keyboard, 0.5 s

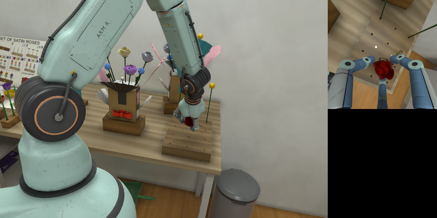R 135 491 817, 8 89 45, 98 1 -19, 40, tips 0 -28 146, 24 14 146, -24 14 146. Base. Camera 570, 3 47 88, 100 -7 0

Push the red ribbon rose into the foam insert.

> d1 r16 w4 k6 e9 j13 x4 thumb 0 2 0 middle 1 -1 -1
